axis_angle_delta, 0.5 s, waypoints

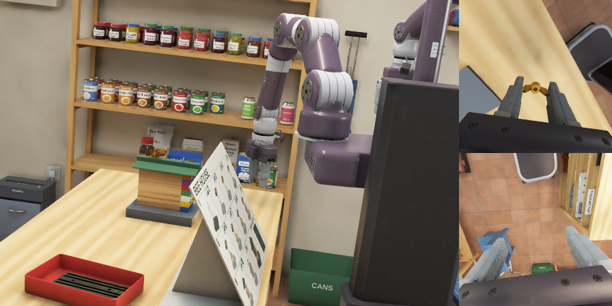R 346 -59 356, 0 0 -100, 0 100 0, 94. L 428 304 84, 1 0 -100, -79 -61 -1, 38. Base. Camera -1407 432 611, 97 -2 -24, 1 -99 10

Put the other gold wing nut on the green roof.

right position: 0.0 0.1 0.0; rotation: 0.30 -0.95 -0.02 0.1
left position: -8.4 11.8 13.5; rotation: -0.10 0.46 0.88 1.1; gripper: 3.0
base: 0.0 0.0 0.0
